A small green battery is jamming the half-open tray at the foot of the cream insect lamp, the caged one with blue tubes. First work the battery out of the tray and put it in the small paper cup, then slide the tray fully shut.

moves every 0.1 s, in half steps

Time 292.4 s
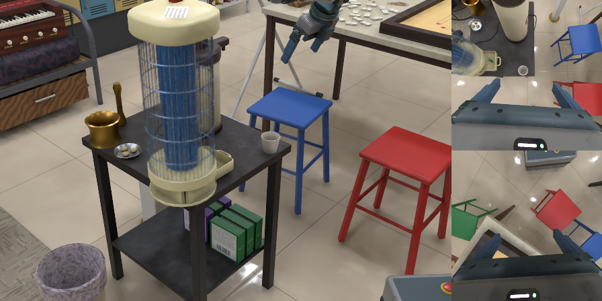C532 R732630632500600500400500495110e737609548 L544627573470590531573501568110e522550478

R501498498 L501496498500500500495
L495504497500496500500
L485516494502488501484
L469534490502478501500
L453550485503466502490
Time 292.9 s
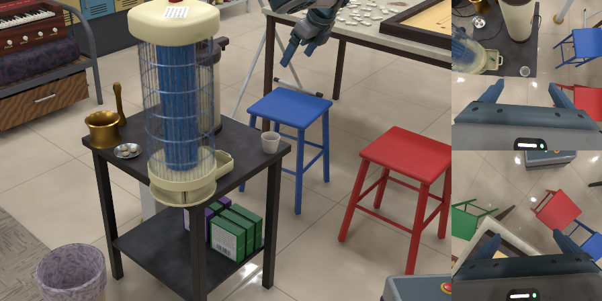C532 R732630632500600500400500495110e736609548 L541631572467590529568500574085e524554476

L443560484503460504500
L438568484503456504489
L438570484502456505500
L439572486502456505490
L439572486502454505500
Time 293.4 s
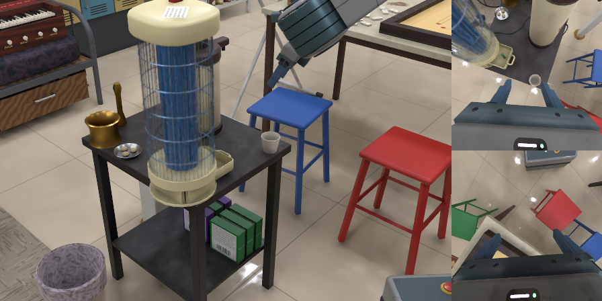C532 R732630632500600500400500495110e736609548 L528646569458589519542501591063e534573472

L441574487502454505489
L442574486502454505500
L444572485502454505490
L445572483501456507500
L446570481501456507500
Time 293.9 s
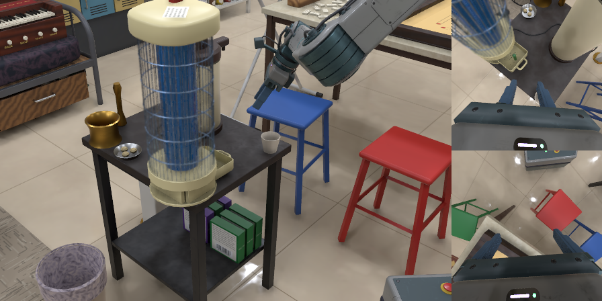C532 R732630632500600500400500495110e736609548 L515662566451587504511501599042e545588476

L443572479501456507500
L437572478501454507500
L429574476500456509500
L418578475500460509497
L421570474500466509497
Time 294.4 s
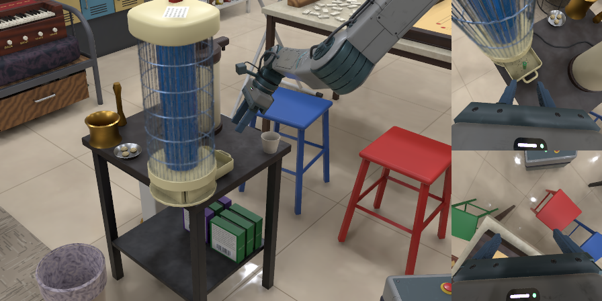C532 R732630632500600500400500495110e736609548 L501678562448584488480501598042e553597486

L432554478501476507497
L454534484502486505497
hold
hold
hold
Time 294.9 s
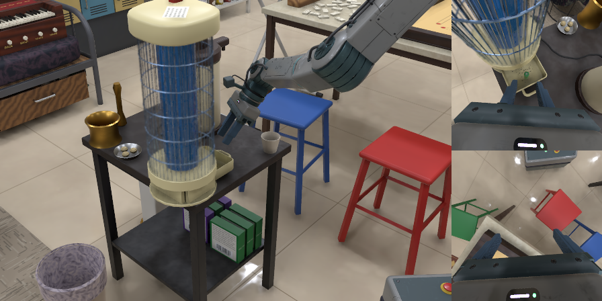C532 R732630632500600500400500495110e736609548 L493684559447583484471500596039e555599493

hold
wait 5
L502494497
L502492497
hold
hold
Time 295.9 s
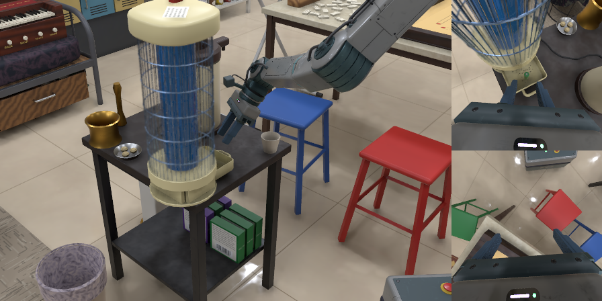C532 R732630632500600500400500495110e736609548 L493684559446583484472500596039e554599492

hold
L491510495500500500495
L482522492500500500491
L475532491
L474534490502498501490
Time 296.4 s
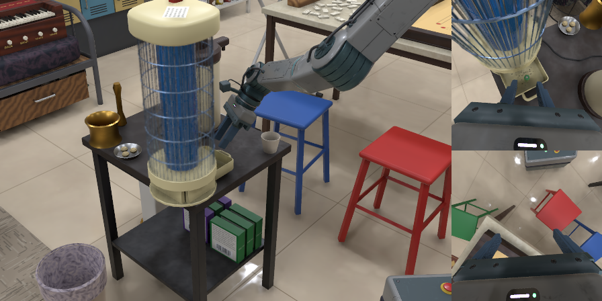C532 R732630632500600500400500495110e736609548 L490688558447583484471500596030e555599495

L477532492
L482528492
R504498497 L485524494
L486522492
L491514495
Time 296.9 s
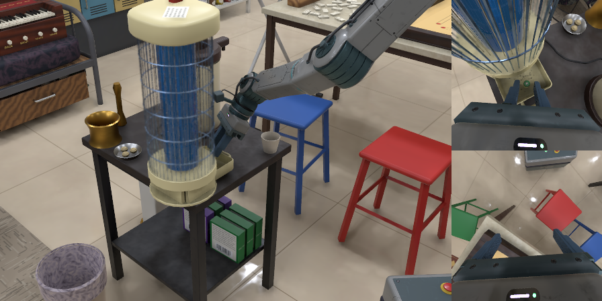C532 R732630632500600500400500495110e737609548 L486694557446583484471500596029e557600500

hold
hold
L501498498500500500471
L501496498
hold
hold
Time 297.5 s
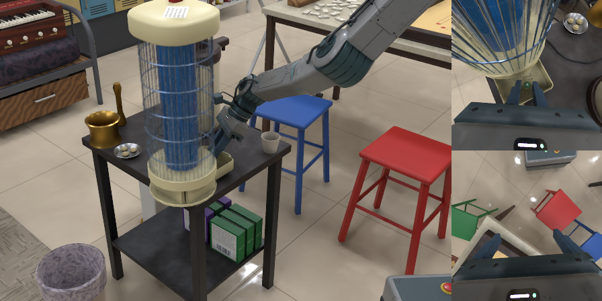C532 R732630632500600500400500495110e737609548 L486695557446583484471500596013e557600501

hold
hold
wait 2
L502476501
L505452503
L509430505
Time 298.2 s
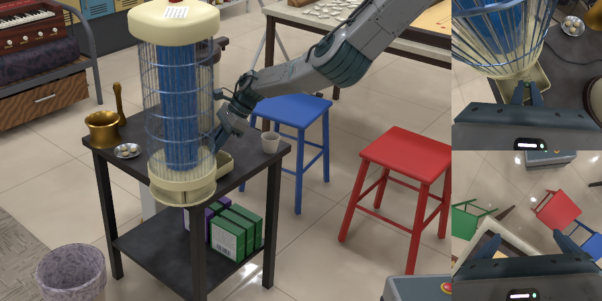C532 R732631632500600500400500495110e737609548 L486692557446583484471500596013e556600499

L517424507500502500500
L538432519500506500500
L563448535500512500500
L589472550500518500500
L608488561500522500500
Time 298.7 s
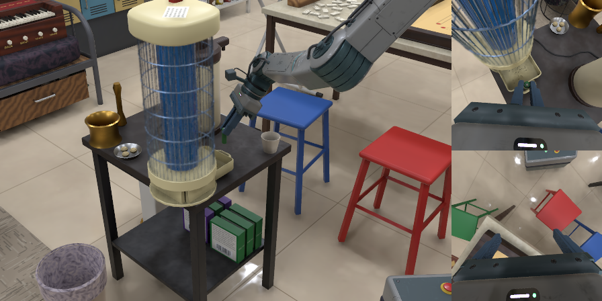C532 R732630632500600500400500495110e737609548 L496680564445583488478500598013e554598492

L618500564500522500500
L621502566500524500500
L621504566500524500500
L618504564500522500500
L599502556500518500500
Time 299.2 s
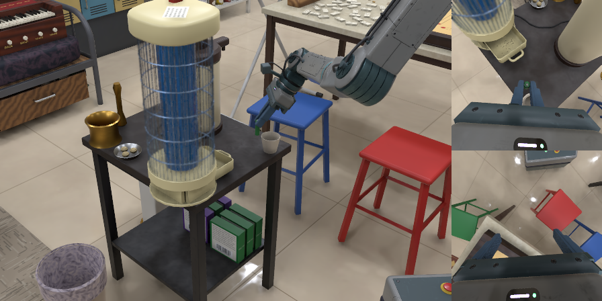C532 R732630632500600500400500495110e737609548 L521681577444583497494500600013e567608494

L579500544502514501500
L548498525500510500500
hold
hold
L503498499
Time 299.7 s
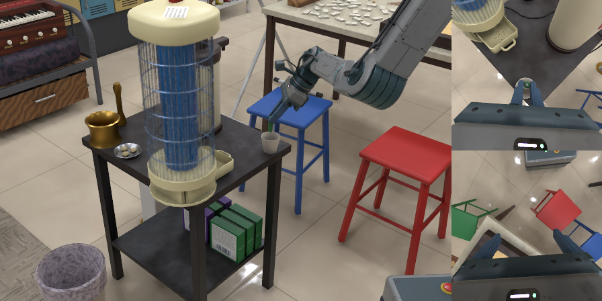C532 R732630632500600500400500495110e736609548 L528682582444583500500500600013e574611496

hold
hold
hold
L501512498
L501530498
L501548498502500501500
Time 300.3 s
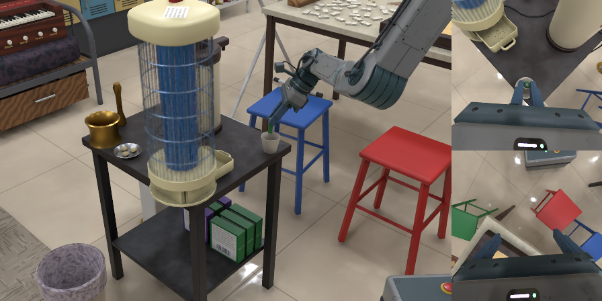C532 R733630632500600500400500495110e737609548 L528683582444583500500500600013e575612497

L503554499
L501552498
L501546498
L501536498
L503528499500500500510
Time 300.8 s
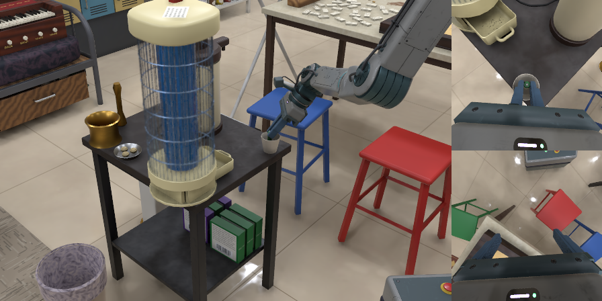C532 R732630632500600500400500495110e736609548 L528695582444583500500500600013e579613501

L501516498500500500506
hold
L501500498
hold
hold
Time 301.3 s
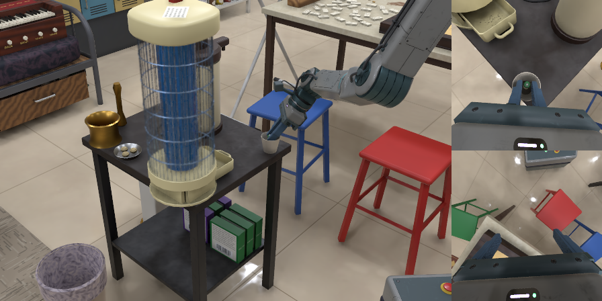C532 R732630632500600500400500495110e736609548 L528697582444583500500500600019e580613502

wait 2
L501474498
L499452497
L490442494500494500500
L477448492500484500494
L458468488500470500500
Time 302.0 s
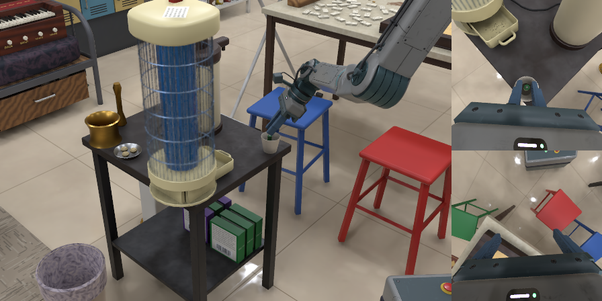C532 R732630632500600500400500495110e736609548 L527690581444583498497500600019e576612499

L446488486500460500490
L436500483499454502500
L433506481499450502500
L431506480499450502500
L434508479499450502493
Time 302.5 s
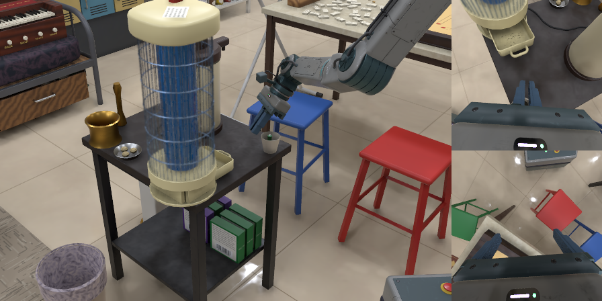C532 R732630632500600500400500495110e736609548 L514690578447582481466500594007e571608510

L439514477500452500500
L445522476501458503500
L449540472502472501500
L456556468
L462554465500494500500
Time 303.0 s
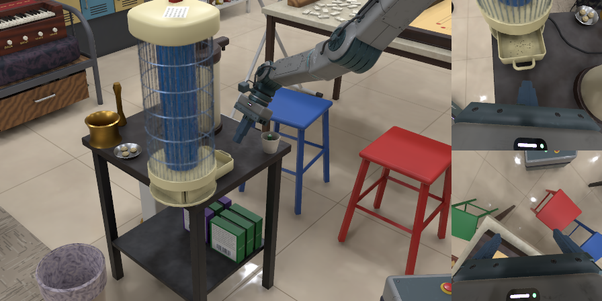C532 R732631632500600500400500495110e736609548 L502697573453582468442500582000e568602526

L467542465
L469522462
L464506457
L458496449
L453492441
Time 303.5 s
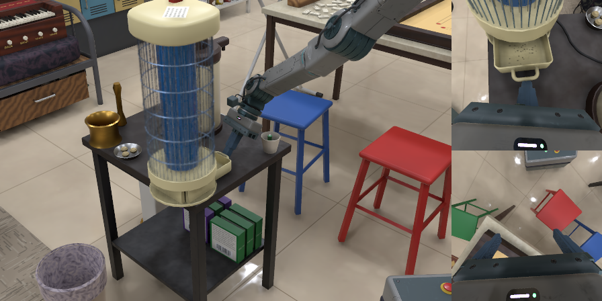C532 R732631632500600500400500495110e737609548 L494703565454582467442500581000e566599531

L452490443
L457490450
L467490461
L475492470
hold
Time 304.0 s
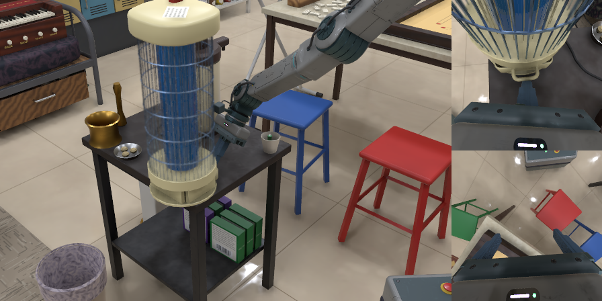C532 R732630632500600500400500495110e737609548 L486702556454582467442500581000e561598526

L494492490
hold
hold
hold
L510480506
L525462516499500502528
